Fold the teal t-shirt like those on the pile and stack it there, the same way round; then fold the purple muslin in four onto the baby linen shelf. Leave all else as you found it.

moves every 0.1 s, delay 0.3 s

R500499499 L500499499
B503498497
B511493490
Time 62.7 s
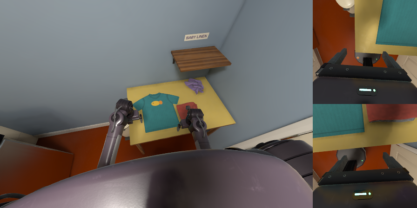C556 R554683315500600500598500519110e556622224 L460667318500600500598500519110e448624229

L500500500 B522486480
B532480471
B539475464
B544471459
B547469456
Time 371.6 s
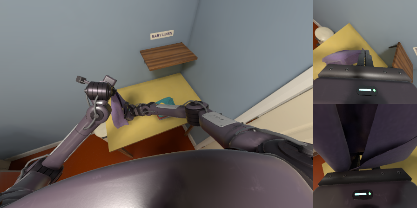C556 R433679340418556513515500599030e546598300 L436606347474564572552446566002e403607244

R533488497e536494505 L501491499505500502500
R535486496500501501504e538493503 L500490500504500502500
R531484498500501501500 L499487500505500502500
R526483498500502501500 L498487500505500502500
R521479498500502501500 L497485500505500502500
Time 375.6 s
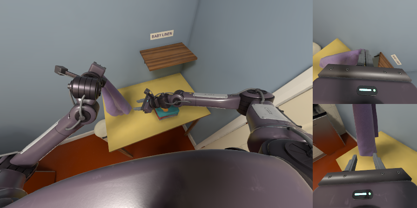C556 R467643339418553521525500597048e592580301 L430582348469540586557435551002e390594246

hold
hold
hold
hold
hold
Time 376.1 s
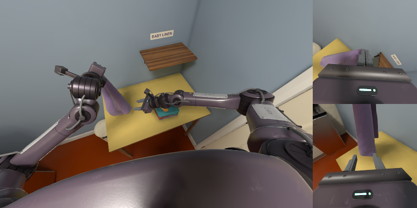C556 R467643339418553521525500597048e592580301 L430582348469540586557435551002e390594246

hold
hold
hold
hold
hold
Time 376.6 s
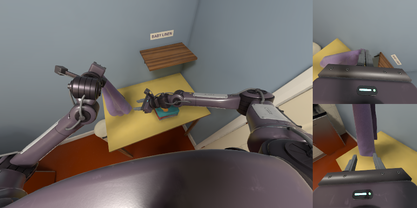C556 R467643339418553521525500597048e592580301 L430582348469540586557435551002e390594246

hold
hold
hold
hold
hold
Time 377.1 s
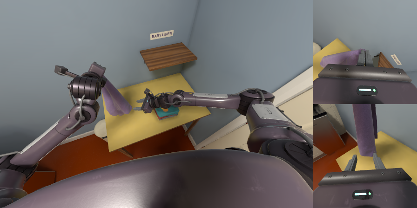C556 R467643339418553521525500597048e592580301 L430582348469540586557435551002e390594246

hold
hold
hold
Le503507494
hold
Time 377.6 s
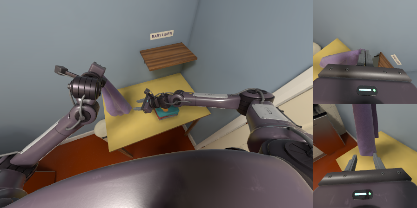C556 R467643339418553521525500597048e592580301 L430582348469540586557435551002e390594246

Le504508493
hold
Le505508495
hold
hold
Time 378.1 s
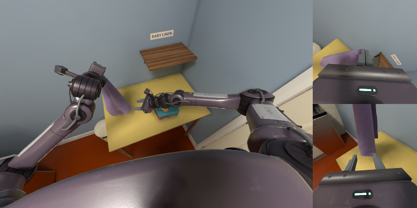C556 R467642339418553521525500597048e592580301 L430582348469540586557435551002e390596243

Le506507499
hold
Le507506503
hold
Le507505506
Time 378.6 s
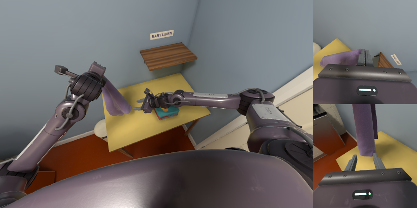C556 R467642339418553521525500597048e592580301 L431582348469540586557435551002e391598241

Le508505509
hold
R501499498500500501500 L500500497499503500500e507506502
R501500497500499501500 L499499496500506500500e507508496
R502501496500499501500 L499499495500508500500e507510490
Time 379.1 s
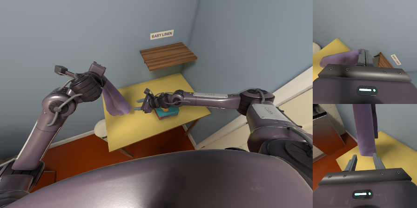C556 R467642339418553521525500597048e592580301 L430582348469540586557435551002e394600243

R502501497501499501500 L499499494500508500500e510513489
R502501497501498501500 L499498494500509500500e512513489
R502501497500498501500 L498499494500510501500e514513491
R502501497500498502500 L498499494500510501500e507507494
R502502497500498502500 L498499493500511500500e500502495
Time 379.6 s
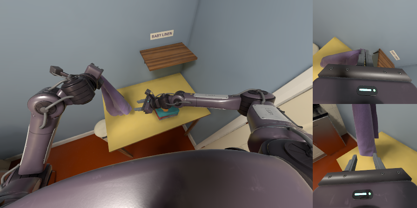C556 R468643338417552520523500597048e593581300 L430582347480541589563435543002e401607238

R502501496500498501500 L498499493500512500500
R502502495501498501500 L498499492500512500500
R503502495501498502500 L498498492500512500500
R503502496500498502500 L499499492500513500500
R503502496500498502500 L500499492500514500500
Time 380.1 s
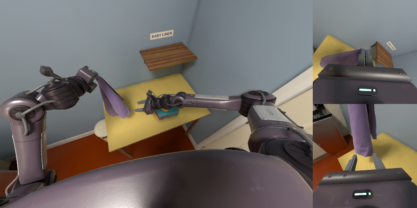C556 R468644337415550517520501598048e594581299 L428582344499541591571436529002e401609233

R503502496500497502500 L499500492500514500500
R504502496500497502500 L499500492500514500500e490492492
R503501496501498502500 L500499491500514500500e484487490
R503502496501498501500 L500499491500514500500e481483489
R503502495500497501500 L500498491500514500500e481482490
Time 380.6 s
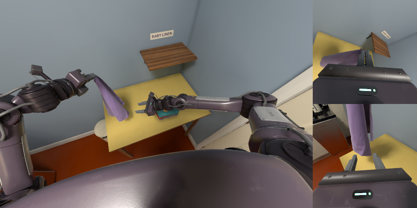C556 R470645335413547513516501599048e595582299 L428582340520541589576436512002e398607229

R503502496500497502500 L500498490500514500500e486486494
R503502496500498502500 L501499490500514500500e491490499
R503501496501498502500 L502499491500514500500e490488499
R504501496501498502500 L501499492500514500500e485482497
R504502496500498502500 L501500491500513500500e483478495
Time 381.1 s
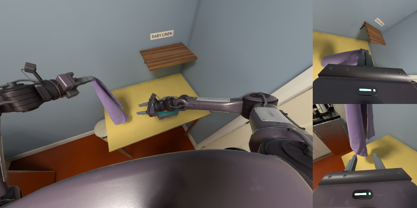C556 R471647333411544509511501599048e596582298 L427582336543541580576436492002e390600223

R503502496500498502500 L501499491500512500500e484477496
R503501496500498502500 L501499491500512500500e488481500
R503502496500498501500 L501499492500512500500e491486505
R503502496501498501500 L502499493500511500500e493489507
R503501497501498501500 L502499493500510500500e492485505
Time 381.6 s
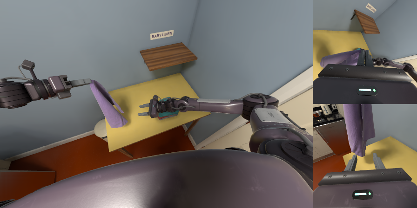C556 R473648332409541506507500600048e596583297 L427582332562541567572436473002e382590220

R503501497500498501500 L502499493500510500500e491482502
R502500497500498502500 L502499493500509500500e491482503
R502500497 L502500493500508500500e494487505
R503500497500499501500 L502499493500507500500e496490506
L501499495500505500500
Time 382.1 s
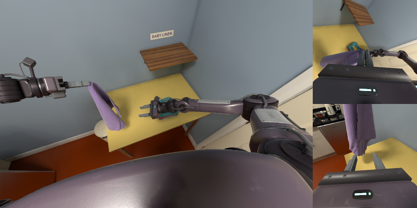C556 R474649330408539503503500600048e597583297 L428582328575541553564436459002e378582222

hold
R501500499
hold
hold
hold
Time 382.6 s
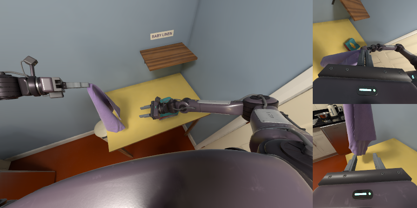C556 R474650329407537501501500600048e597583296 L428582326580541544560435452002e376577223

hold
hold
hold
hold
hold
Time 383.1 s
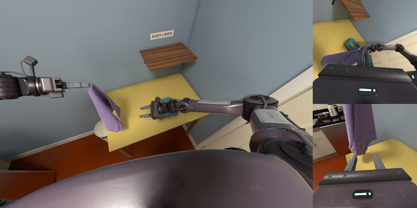C556 R474650329407537501501500600048e597583296 L428582326580541544560435452002e376577223

hold
hold
hold
hold
hold
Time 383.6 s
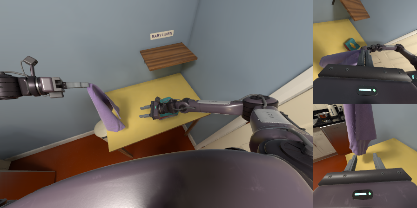C556 R474650329407537501501500600048e597583296 L428582326580541544560435452002e376577223

hold
hold
hold
hold
hold
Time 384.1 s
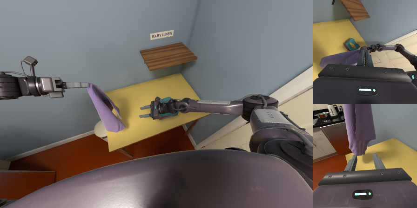C556 R474650329407537501501500600048e597583296 L428582326580541544560435452002e376577223

hold
hold
hold
hold
hold
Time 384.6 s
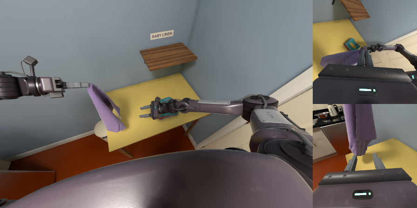C556 R474650329407537501501500600048e597583296 L428582326580541544560435452002e376577223

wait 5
R499500496501503501500
R498500492501506502500
R498500489501508503500
R497499488501508503500
R496500487501509503500
R495501488501511504497
R494501487501511504500e498514490
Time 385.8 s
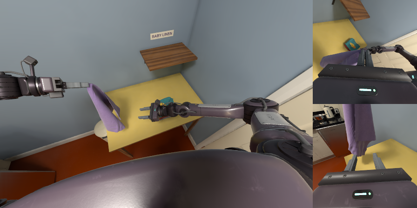C556 R473650326407534510511499599048e599587292 L428582326580541544560435452002e376577223

R494500487501512504500e496514491
R494500488501513504500
R492500488502513505500
R491500490502513505497
R491500492501513504495
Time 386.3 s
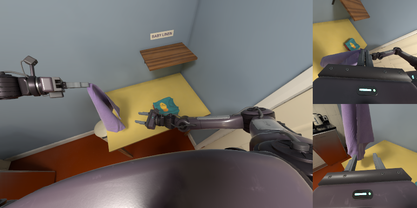C556 R469651320409528530531499595046e598595286 L428582326580541544560435452002e376577224

R490500493502513504500
R490501494503514504500 L502499499
R490501494503514503500
R489500495503513503500
R490500495502513503500
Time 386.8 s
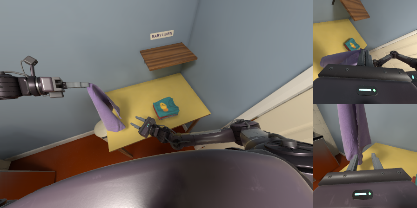C556 R464651315417519553554499584040e588608277 L428582327580541544560435452002e376577224

R490500495502513503497
R491500495503512502500
R491499495503511502500
R492499496502510502497e471509486
R493500496501509502500e472507488
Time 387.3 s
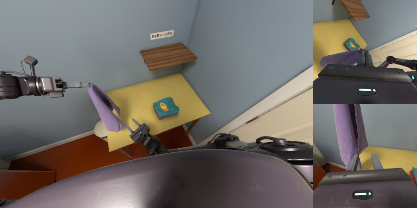C556 R458652313431513571572499570040e576617269 L428582327580541544560435452002e376577224

R493500497501508502500
R494500497502507502500
R497499498501504501500
hold
hold
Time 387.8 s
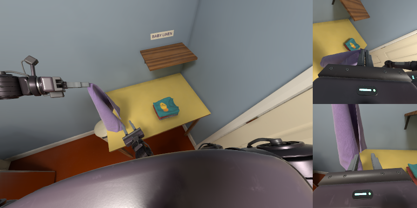C556 R453652312445508583583500555037e561622260 L428582327580541544560435452002e376577224

hold
hold
hold
R501499499
hold
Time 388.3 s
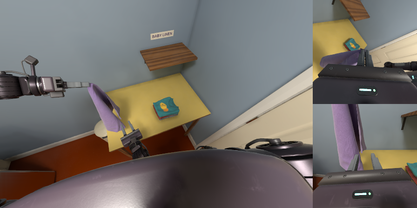C556 R452652312448507585585500552037e558623258 L428582327580541544560435452002e376577224

hold
hold
R500495502
R499491504
R497488506
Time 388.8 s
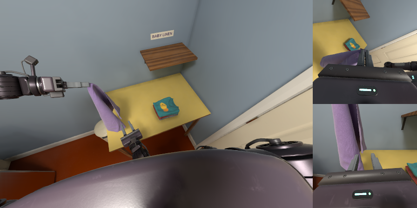C556 R452652312448507585585500553037e558623258 L428582327580541544560435452002e376577224

R496487507
R496485508
R496484508
R496485507
R497486507
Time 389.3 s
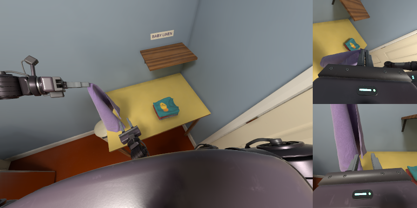C556 R450647315448507585585500552037e558623260 L428582327580541544560435452002e376577224

R497487506
R498490504
R499494502
hold
hold
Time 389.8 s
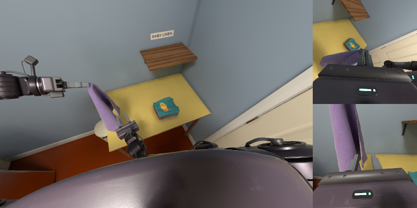C556 R447639319448507585585500552037e557622263 L428582327580541544560435452002e376577224

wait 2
R499499503500501500500
R496499507
R495499509e490498507
R495500510500501500500
R494500510
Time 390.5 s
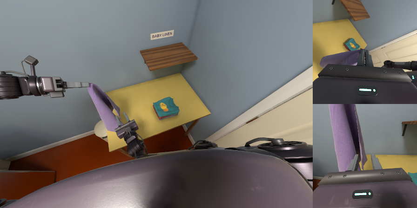C556 R447638320448507585585500552037e556622264 L428582327580541544560435452002e376577224

R494500509
R496500506500501500500
R498500504
R499502502500501501500
R500505500501501500500
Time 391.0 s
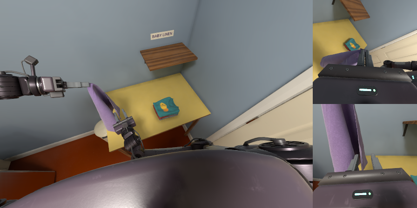C556 R443639326449507586586500551037e551621266 L428582327580541544560435452002e376577224

R501508498501502500500
R501511497500502500500
R501513497
R501514497500501500500
R502514497500502500500
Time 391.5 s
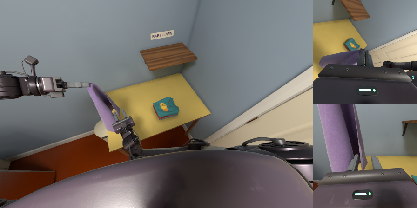C556 R442641327452506587587500549037e548621264 L428582327580541544560435452002e376577224

R502513497
R502512497
R502511497500501500500
R502506497
hold
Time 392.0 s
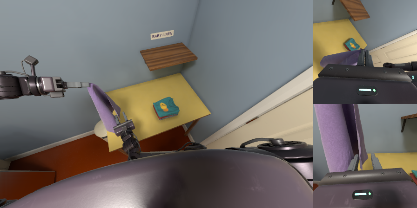C556 R442650326454507588589500546037e544621260 L428582327580541544560435452002e376577224

hold
hold
hold
hold
hold
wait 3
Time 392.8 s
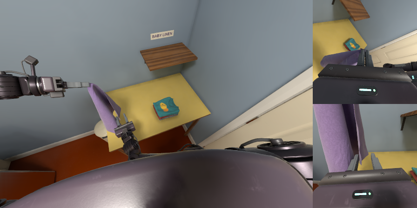C556 R442652325455507589589500545037e543621259 L428582327580541544560435452002e376577224

hold
R500500500500500500493
R499501501e495498505
Re495496513
Re495494519
Re494492521
Re493491521
R501499499e493491520
Re492491519
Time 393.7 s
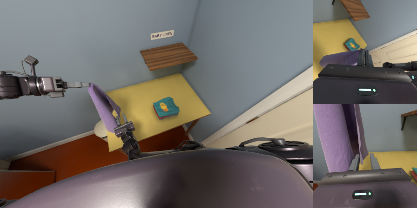C556 R441653326455507589589500546030e541619266 L428582327580541544560435452002e376577224

R501499499500500501470e492491517
R499500499e492494509
R498501499500500500500e494497501
R498501498
R498500498
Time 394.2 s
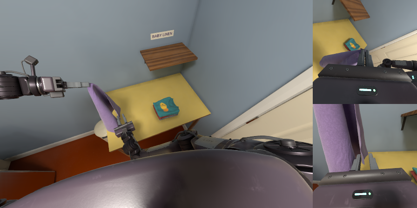C556 R441653326454506589589500546016e538615275 L428582327580541544560435452002e376577224

R499499498
R499499498e496498502
Re496497503
hold
hold
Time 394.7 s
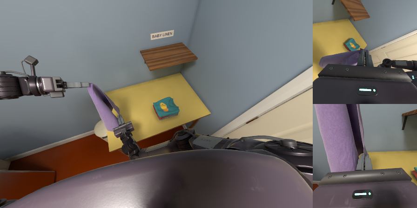C556 R440654326455507589589500546002e536614275 L428582327580541544560435452002e376577224

hold
hold
hold
hold
hold
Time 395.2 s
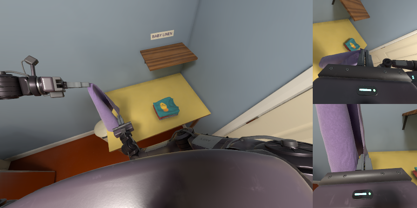C556 R439654325454507589589500546002e535614275 L428582327580541544560435452002e376577224

hold
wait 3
Re497497504
Re494494509
R501498499e492491511
Re492490511
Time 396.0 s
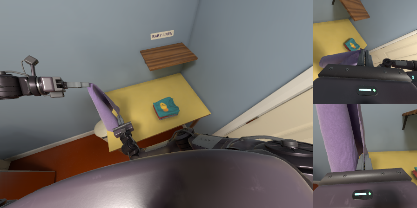C556 R440654325454507589589500546002e535614275 L428582327580541544560435452002e376577224

R501498499499500500500e494490512 L501499499501499500500
R502496498498498499500e502491516 L500500502501498501500
R504494497496496499500e509491519 L500500504502498502500
R505494497495495499500 L499500505502498503500
R504493497495495499500 L499501506502497504500
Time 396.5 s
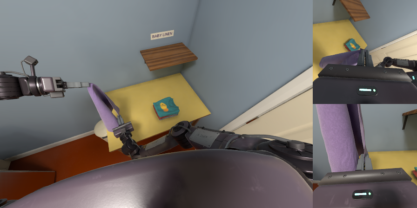C556 R440653325453508588588500547002e533609283 L428582327579541546561436453002e376577224

R503491496494495499500 L498501507502496504500
R503491495494495498500 L497501507503496503500
R503490494494494498500 L496501507503497503500
R502489495493494499500 L496501508503496504500
R502489495493493499500 L496501509503496504500
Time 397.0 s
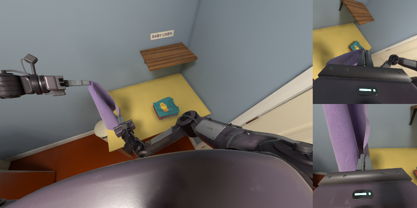C556 R441649323446519582584503555002e542604293 L426583332573544552567442454002e376577224

R502488495493493498500 L497502510503496504500
R502487495492493498500e522486515 L496501511503495504500
R501486494492493498500 L494501511503495505500
R501485494492492498500 L494502511504495505500
R500485494491492498500 L493502512504496506500
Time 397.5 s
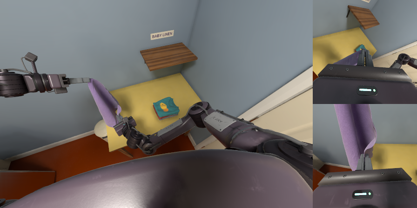C556 R442643321437532571577509564002e553597301 L423584338566546560575450457002e376577225

R500483495490494499500 L493502513505498511500
R499482495489496500500 L491502514506499515500
R496480494488497499500 L489503516506500517500
R494479493488497499500e505506494 L488503517506500517500
R492477493488497499500 L487503518506500517500
